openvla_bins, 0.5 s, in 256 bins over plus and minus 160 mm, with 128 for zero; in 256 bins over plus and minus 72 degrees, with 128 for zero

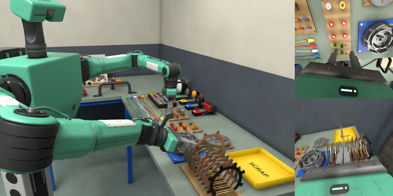R 160 165 791, 89 28 36, 28 31 -91, 1. L 120 58 1180, 0 95 33, 1 33 -95, 40. Base. Camera 585, 0 -95 -33

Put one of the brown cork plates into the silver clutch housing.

120 65 128 148 132 134 1 128 128 128 128 128 128 92 128 128 128
